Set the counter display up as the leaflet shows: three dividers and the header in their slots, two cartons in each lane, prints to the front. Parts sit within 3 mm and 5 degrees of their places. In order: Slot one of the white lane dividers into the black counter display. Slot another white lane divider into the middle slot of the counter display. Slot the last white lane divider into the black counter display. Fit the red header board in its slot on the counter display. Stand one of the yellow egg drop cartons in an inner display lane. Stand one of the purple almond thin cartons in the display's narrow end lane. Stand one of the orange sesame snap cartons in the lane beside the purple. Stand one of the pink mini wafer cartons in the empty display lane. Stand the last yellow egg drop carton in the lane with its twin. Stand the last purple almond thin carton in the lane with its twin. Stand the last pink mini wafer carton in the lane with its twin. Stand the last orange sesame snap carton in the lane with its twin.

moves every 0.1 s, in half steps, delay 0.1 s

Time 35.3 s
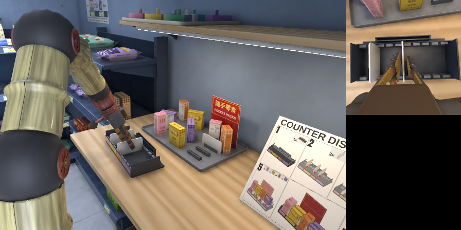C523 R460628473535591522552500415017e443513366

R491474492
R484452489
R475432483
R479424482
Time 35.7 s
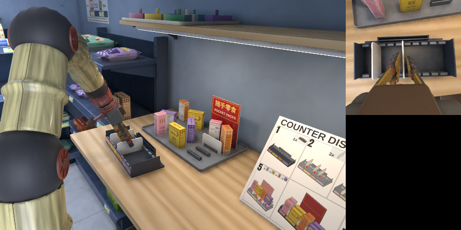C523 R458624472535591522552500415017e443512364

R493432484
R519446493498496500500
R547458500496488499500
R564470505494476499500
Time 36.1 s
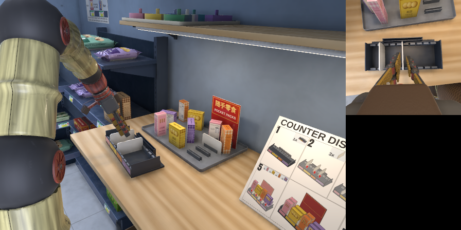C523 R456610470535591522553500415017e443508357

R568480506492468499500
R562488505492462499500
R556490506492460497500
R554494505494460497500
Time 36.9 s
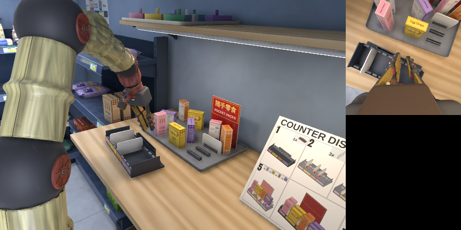C523 R482607474522593528589493454017e454507355

R558498506498460502500
R558498506498458502500
R559500508499458504500
R560500506499460504500
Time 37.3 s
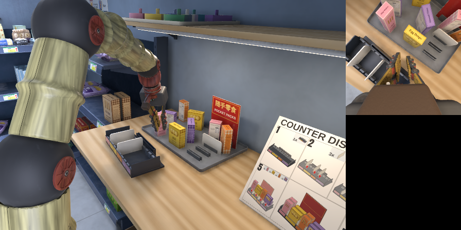C523 R493607475513594531597493478017e459508357

R560500506499460504500
R558502506497460504500
R557502508497460506500
R559502508497460504500
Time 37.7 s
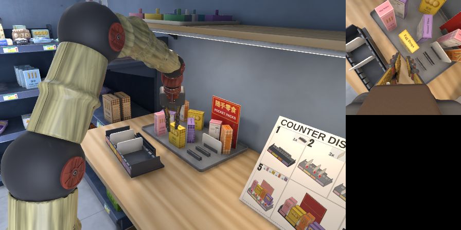C523 R506608477499595531599497510017e469512363

R562502507497460504500
R564504507498460502500
R565506509498460502500
R575508511498460500500
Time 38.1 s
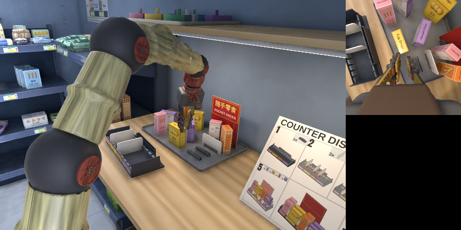C523 R519609479488596527592501538017e480519372

R591508514498462498500
R595510513498470498500
R589510514498482498500
R569508510500492498500
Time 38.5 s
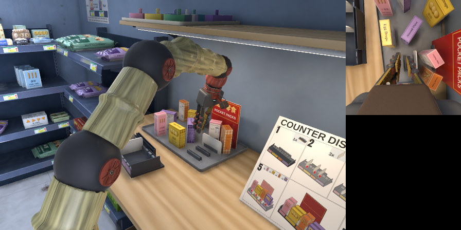C523 R537612483482596521580502560017e493531381

R548502506
R526500501
hold
hold
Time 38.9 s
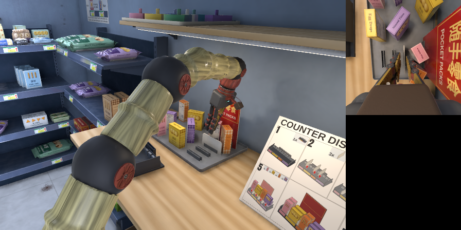C523 R546613484482596521579501561017e497536384

hold
R500496498
R500498498
R500506498
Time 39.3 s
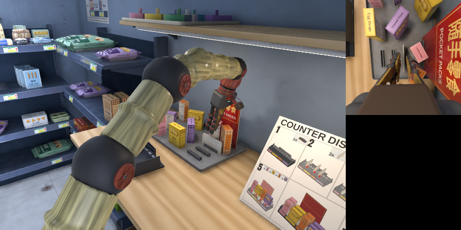C523 R546613484483596521579501561017e497536384

R499518496
R501536496
R501548496
R501552496
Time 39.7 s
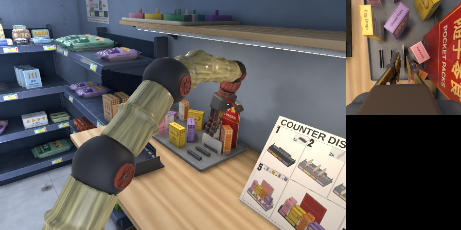C523 R547619484483596521579501561017e498537384

R499542496
R499528496
R499516496
R500506498
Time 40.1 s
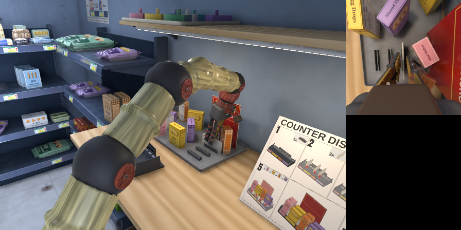C523 R546627484483596521579501561017e498539385

R500500498
hold
R499496496500500500483
hold
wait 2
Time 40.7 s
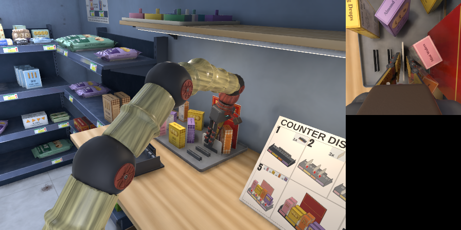C523 R546628484483596521579501561017e498539385

hold
hold
hold
hold
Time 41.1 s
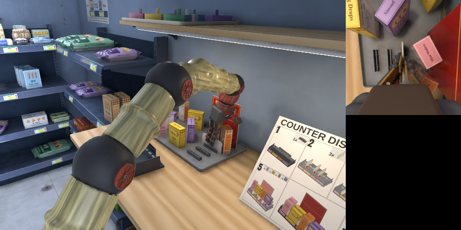C523 R546628484483596521579501561003e498539385

hold
hold
R500482498
R498466498
R497444495
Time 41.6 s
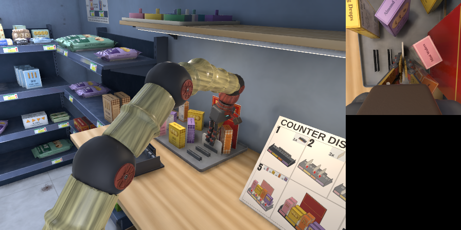C523 R546628484483596521579501561003e498539385

R491434492
R475430483502504500500
R454438474502510500500
R434450462502524500500
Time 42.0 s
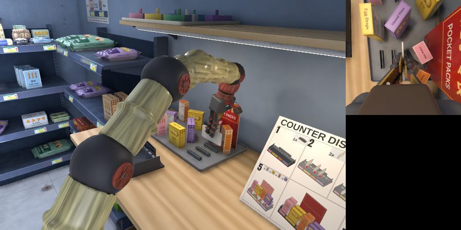C523 R544616483483596522580500560003e496534382

R421464454502540500500
R419476453500556500500
R425480454498566500500
R428484461498568502500
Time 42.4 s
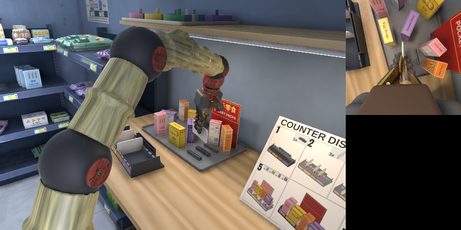C523 R527608474492596528595499531003e478515365

R427486463498566502500
R429488467498564502500
R430488469500560500500
R430490473500558500500
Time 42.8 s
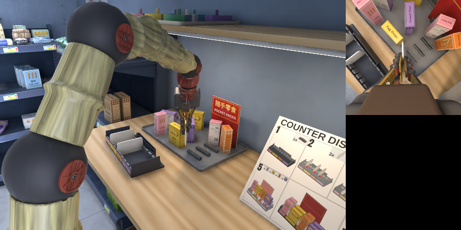C523 R513606467505596528599499485003e466508355

R427492477500556502500
R426496481500556502500
R426498483500556502500
R424502484502556500500
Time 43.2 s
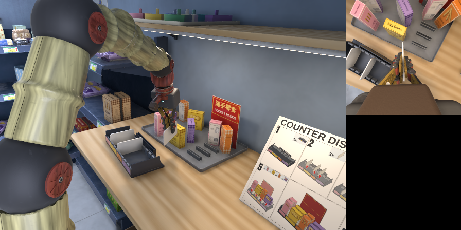C523 R498606463516596524585499448003e458506351

R420506484502554500500
R413516485500550502500
R407526488500544502500
R414538491499530504500
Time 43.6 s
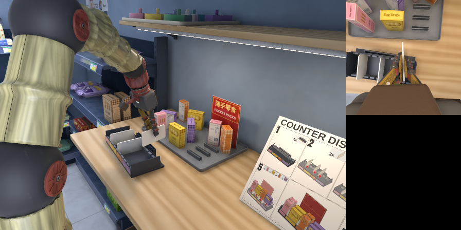C523 R483607461524595519564499423003e453505350

R430540494499514504500
R454532494
R472522495
R488510498
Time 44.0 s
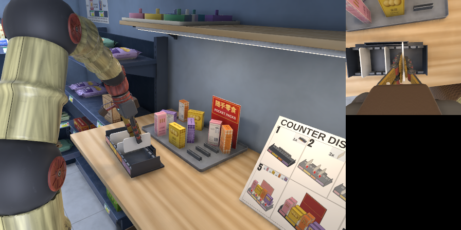C523 R469616460525596514553499415003e449507354

Re500492512
hold
hold
hold
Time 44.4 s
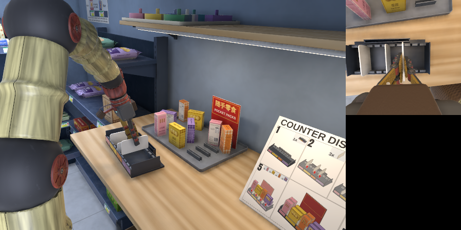C523 R467617461524596515553500415003e449507355

R500502498500502500500
R502508498
R504514499
R502512498502500500500
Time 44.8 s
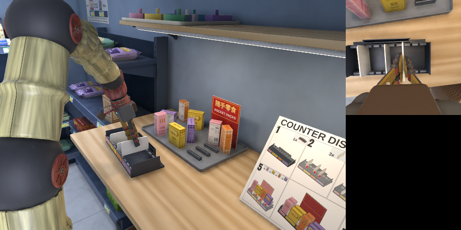C523 R468619461524596514552499415003e449507356

R501514496
R501514496
R501522496
R500526498
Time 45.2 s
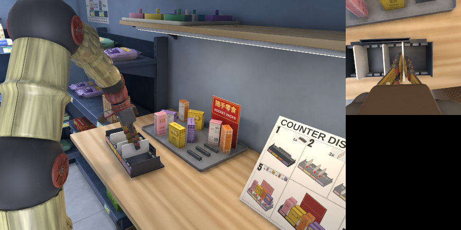C523 R468623461524596515552500415003e449508357

R500522498
R500512498
R499504496
hold
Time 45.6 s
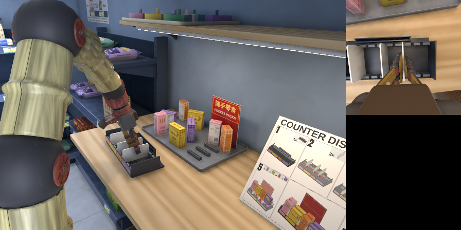C523 R468627461524596515552500415003e449509359

hold
R500496498
hold
hold
hold
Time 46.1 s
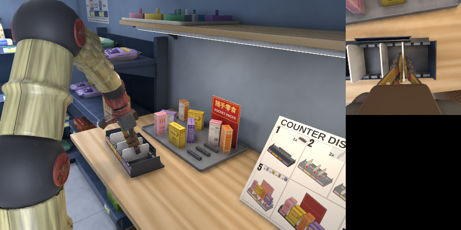C523 R468627461524596515552500415003e449509359

R500496498500500500511
hold
hold
hold
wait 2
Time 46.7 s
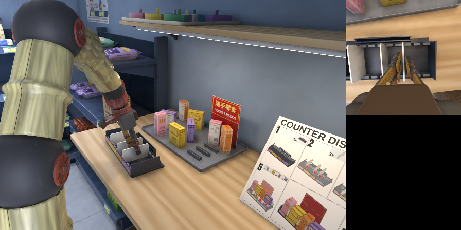C523 R468627461524596515552500415017e449509359

R499492496
R495478493
R492460490
R486436489
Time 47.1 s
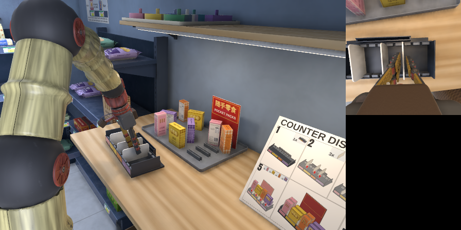C523 R467624460524596515552500415017e449508357

R488424488
R504428490
R532440493504502501500
R565450497511510504500
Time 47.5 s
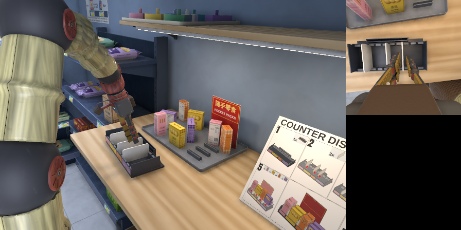C523 R467611459524596515552500415017e448505351

R591458500523520510500
R601468504535530520500
R599476503541536532500
R595480504540538539500
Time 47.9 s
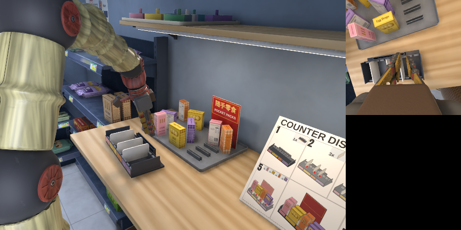C523 R487604460515593532533526409017e454502341

R592482506534538547500
R596486507525538553500
R602486508519538556500
R608488509514538557500
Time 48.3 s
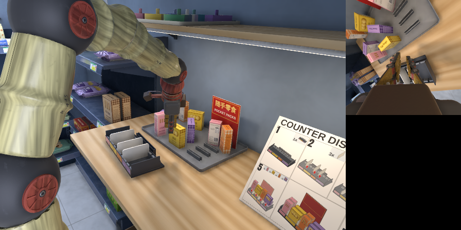C523 R507601461493587548494548412017e463504342

R614488510510540559500
R618488511504540560500
R622486511499540561500
R626486512495540560500
